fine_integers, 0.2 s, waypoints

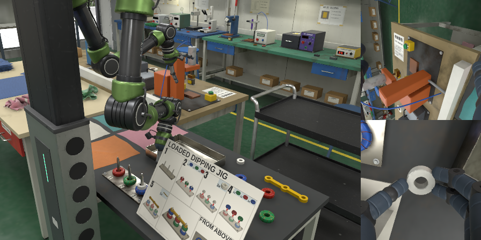R 242 -145 107, 12 2 -99, 92 37 11, 27, tips 0 -23 145, 12 22 146, -12 20 146. L 656 200 357, 74 0 -67, -67 -1 -74, 126, tips 0 75 145, 12 -74 147, -12 -74 147. Base. Camera -507 -1023 814, 63 67 -41, 73 -68 2
24210,-14453,10745,17143,25237,1209,2692,0,-2337,14466,1151,2157,14625,-1151,1974,14605,65601,20049,35741,-17298,17200,-7714,12610,0,7519,14543,1152,-7409,14653,-1152,-7409,14653,0,0,0

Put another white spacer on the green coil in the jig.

20191,-10351,11508,18096,24928,1231,1227,0,-1464,14272,1151,1277,14343,-1152,1273,14404,65598,20022,35745,-17287,17191,-7726,12610,0,7519,14542,1152,-7410,14652,-1151,-7410,14652,13,-4,-2
